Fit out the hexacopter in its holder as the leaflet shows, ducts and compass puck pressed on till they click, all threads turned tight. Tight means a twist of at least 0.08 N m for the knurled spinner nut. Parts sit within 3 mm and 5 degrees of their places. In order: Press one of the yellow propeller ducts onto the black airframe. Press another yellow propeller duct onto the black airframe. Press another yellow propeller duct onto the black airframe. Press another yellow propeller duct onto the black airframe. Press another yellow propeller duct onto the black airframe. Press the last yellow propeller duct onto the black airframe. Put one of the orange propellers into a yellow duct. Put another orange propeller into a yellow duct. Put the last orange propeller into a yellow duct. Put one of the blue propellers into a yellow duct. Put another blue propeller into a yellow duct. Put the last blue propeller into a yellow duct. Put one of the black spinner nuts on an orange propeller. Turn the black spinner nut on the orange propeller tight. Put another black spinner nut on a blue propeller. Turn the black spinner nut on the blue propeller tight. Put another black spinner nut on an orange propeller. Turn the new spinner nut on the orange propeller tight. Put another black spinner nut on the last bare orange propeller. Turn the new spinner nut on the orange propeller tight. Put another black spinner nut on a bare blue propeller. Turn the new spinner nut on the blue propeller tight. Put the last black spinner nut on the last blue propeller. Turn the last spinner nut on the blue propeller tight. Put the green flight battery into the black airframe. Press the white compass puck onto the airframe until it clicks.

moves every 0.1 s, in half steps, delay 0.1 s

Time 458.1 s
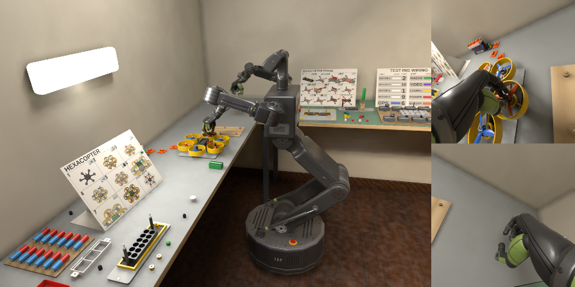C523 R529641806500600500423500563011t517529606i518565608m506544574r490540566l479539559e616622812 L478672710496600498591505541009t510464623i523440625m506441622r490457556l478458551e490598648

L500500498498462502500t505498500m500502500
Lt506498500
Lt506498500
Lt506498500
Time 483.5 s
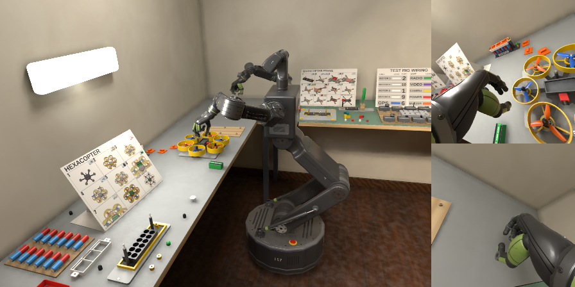C523 R529641806500600500423500563011t517529606i518565608m506544574r490540566l479539559e616622812 L471651647493600500599507514024t515472624i523434625m506434625r490460566l479461559e512595577

L487500398500478500500
L489500398500478500500
L487500398498480500500
L486498400498480500500
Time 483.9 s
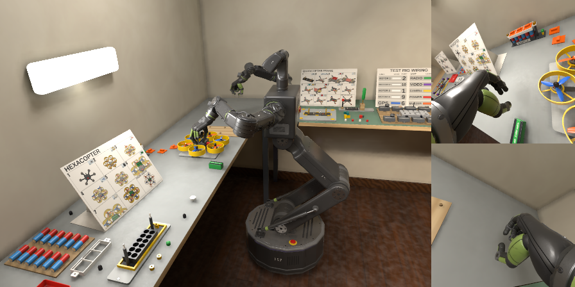C523 R529641805500600500423500563011t517529606i518565608m506544574r490540566l479539559e616622812 L468651624494600499595506530024t515472624i523434625m506434625r490460566l479461559e524611563

L487500398498478500500
L486500400500478502500
L486500400500478502500
L487500398498478500500
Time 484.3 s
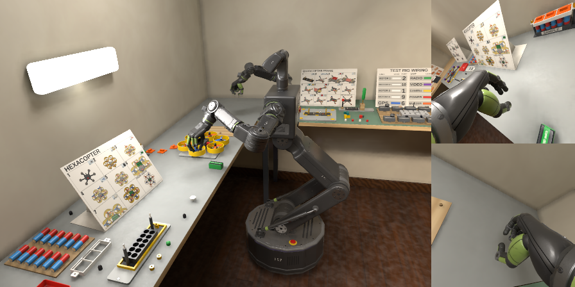C523 R529641805500600500423500563011t517529606i518565608m506544574r490540566l479539559e616622812 L465651602494600498589506545024t515472624i523434625m506434625r490460566l479461559e535625557

L486498400498478500500
L486498400498478500500
L486500400498478500500e523528496
L486500400500478502500e516524499
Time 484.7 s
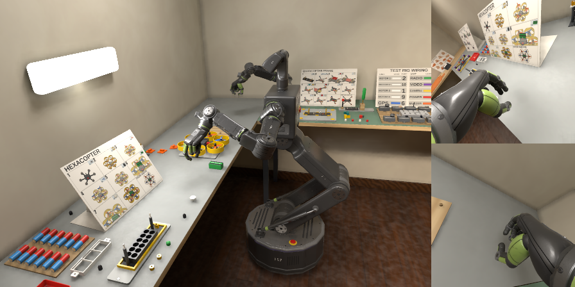C523 R529641805500600500423500563011t517529606i518565608m506544574r490540566l479539559e616622812 L462651576495600497579506561024t515472624i523434625m506434625r490460566l479461559e543635554

L486498400500478502500e510516500
L486500400498478500500e506508499
L486498400498480500500e502504500
L486498400498480502500
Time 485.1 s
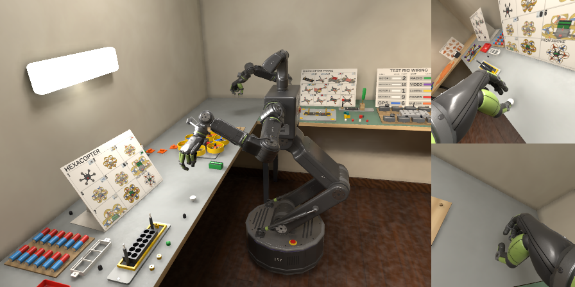C523 R529641805500600500423500563011t517529606i518565608m506544574r490540566l479539559e616622812 L459651556496600496569506572024t515472624i523434625m506434625r490460566l479461559e545637554

L486500402498478502500
L486502402498478500500
L485512404498478502500
L485526408498478502500
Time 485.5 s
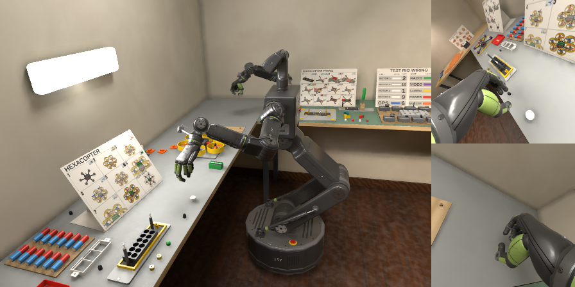C523 R529641805500600500423499563011t517529606i518565608m506544574r490540566l479539559e616622812 L457652534496600495557506582024t515472624i523434625m506434625r490460566l479461559e544635554

L488552422500478502500e487494502
L489570441500478502500e491498502
L493582464498480502500
L495582483498482500500
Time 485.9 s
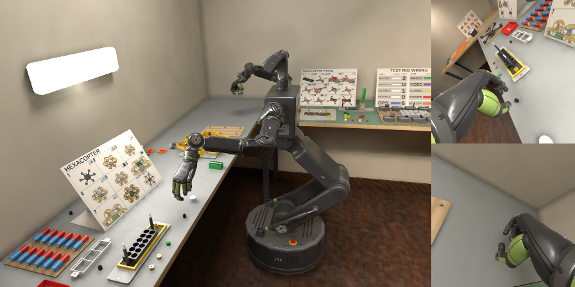C523 R529641805500600500423499563011t517529606i518565608m506544574r490540566l479539559e616622812 L454665517497600495542506590024t515472624i523434625m506434625r490460566l479461559e542633555

L499566496498488500500
L500546502e498492500
L499524504e504490499
hold
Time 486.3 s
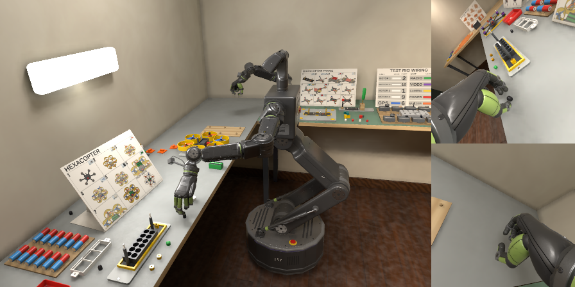C523 R529641805500600500423499563011t517529606i518565608m506544574r490540566l479539559e616622812 L454679516498600494536507593024t515472624i523434625m506434625r490460566l479461559e541630555

hold
L500496502
hold
L500508500
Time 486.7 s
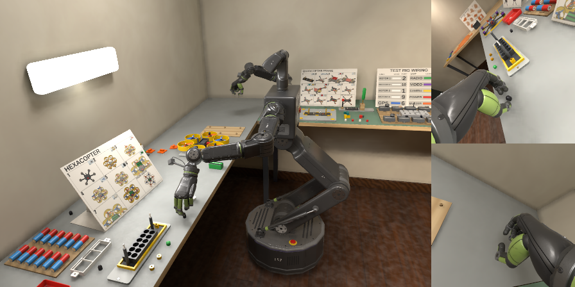C523 R529641805500600500423500563011t517529606i518565608m506544574r490540566l479539559e616622812 L454679516497600494536507593024t515472624i523434625m506434625r490460566l479461559e541630555

L500516498500498500500
L500520498
L500516500
L500510500
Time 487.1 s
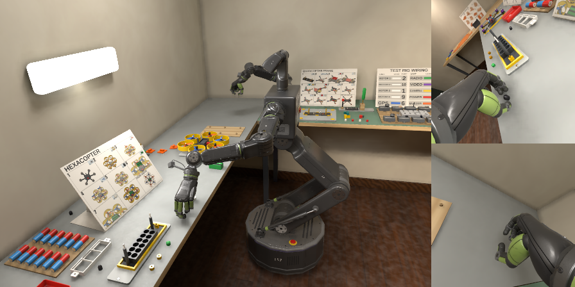C523 R529641805500600500423499563011t517529606i518565608m506544574r490540566l479539559e616622812 L454683516498600494535507593024t515472624i523434625m506434625r490460566l479461559e540630555

hold
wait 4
L500500502t500495500i500505500m500504500
hold
L500500500i500505500m500504500
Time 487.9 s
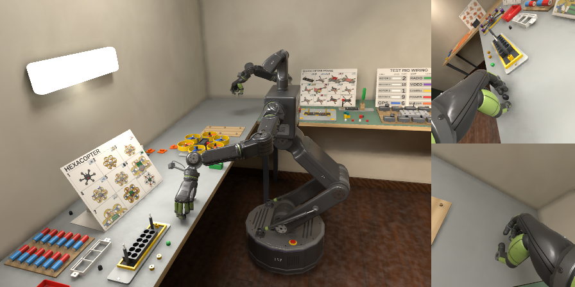C523 R529641805500600500423500563011t517529606i518565608m506544574r490540566l479539559e616622812 L454684516497600494535507593022t515472624i524435626m506435625r490460566l479461559e540630555

Lt500496500i500506500m500504500
L502498500t500496500i500505500m500504500
Lt500496500i500506499m500504500
L500498500t500496500i500506500m500504500
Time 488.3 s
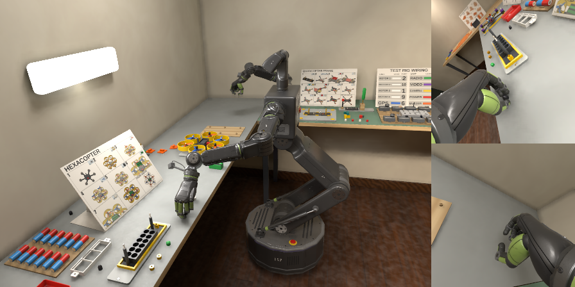C523 R529641805500600500423500563011t517529606i518565608m506544574r490540566l479539559e616622812 L454684516498600494535507593010t515466624i524442626m506440625r490460566l479461559e540630555

Lt500499500i500503500m500499500
Lt500495498i499501499m500501499
L500500502t501491497i499502498m500503498r500500497l500500497
Lt501493498l501500497
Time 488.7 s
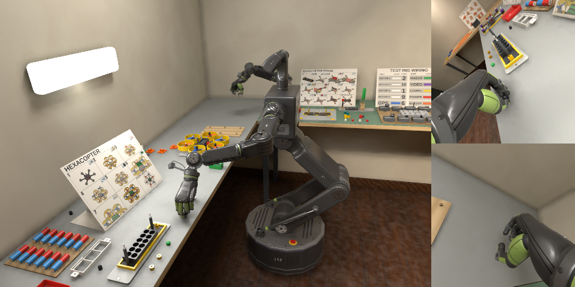C523 R529641805500600500423500563011t517529606i518565608m506544574r490540566l479539559e616622812 L454684516498600494535507593007t515465624i524445626m506441625r490460566l479461559e540630555

Li499504499r500500497
Lr500500497l501499498
Ll500500498
Lm500504499r500500497l500500498
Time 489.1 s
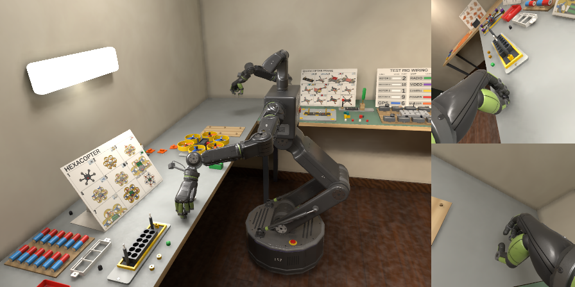C523 R529641805500600500423500563011t517529606i518565608m506544574r490540566l479539559e616622812 L454684516498600494535507593006t515464624i524445626m506441625r490460562l479460556e540630555

L500484502r500500497l500500498
L500462502
L500436502500502500500
L501412506500504500500t501493498r499499499l500499499
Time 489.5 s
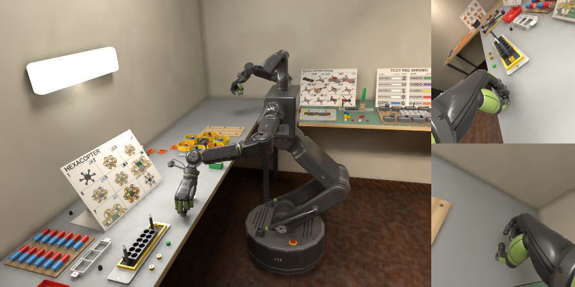C523 R529641805500600500423500563011t517529606i518565608m506544574r490540566l479539559e616622812 L454678516498600494535507593006t515464624i523445626m507442625r491460559l479460553e540630555

L499402518500504500500
L497402536500504500500l500499499
L495416558500504500500t501492497m499504498r500499499l500499499
L495438580498504500500t501491497i499504498m499505498
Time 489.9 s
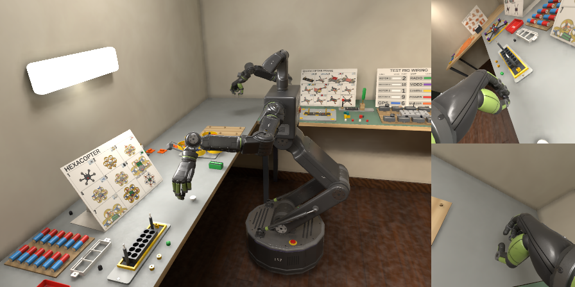C523 R529641805500600500423499563011t517529606i518565608m506544574r490540566l479539559e616622812 L454658521497600494538507592006t515464624i523445625m506442625r490459558l478459552e539628555

L494460597498504500500r500499499
L493482604500504500500r500499499l500500499
L492494608502504498500
L492500608500504498500
